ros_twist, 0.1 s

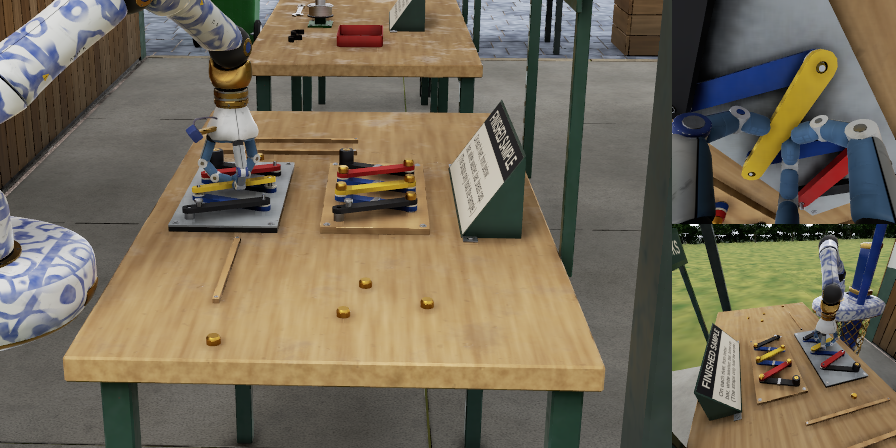R 378 464 886, 0 -1 -100, -37 93 -1, 17, tips 0 -22 130, 8 11 130, -7 11 130. Base. Camera 637 -1426 1491, -4 94 -34, 100 4 0

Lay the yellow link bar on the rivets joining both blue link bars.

twist: {linear: {x: 0.000, y: 0.002, z: -0.018}, angular: {x: 0.00, y: 0.00, z: 0.00}}
gripper: {position: 0.002}
thumb: {thumb_x: 0.000, thumb_y: 0.000, thumb_z: 0.000}
index: {index_x: 0.000, index_y: 0.000, index_z: 0.000}
middle: {middle_x: 0.000, middle_y: 0.000, middle_z: 0.000}
cmd_vel: {linear: {x: 0.000, y: 0.000}, angular: {z: 0.00}}
